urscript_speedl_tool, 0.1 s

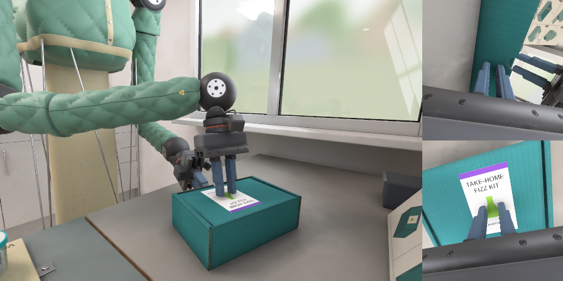R 36 177 415, 12 97 -19, -85 0 -53, 20. L -6 217 482, 50 34 -80, 18 -94 -29, 12. Base. Camera 1004, 0 17 99, 100 -2 0

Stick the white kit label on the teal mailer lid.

speedl(in_tool([-0.085, -0.002, -0.005, 0.00, 0.00, 0.00]), a=5) # right
rq_move(208) # right
speedl(in_tool([0.000, 0.000, 0.000, 0.00, 0.00, 0.00]), a=5) # left
rq_move(227) # left
set_base([0.000, 0.000, 0.00])
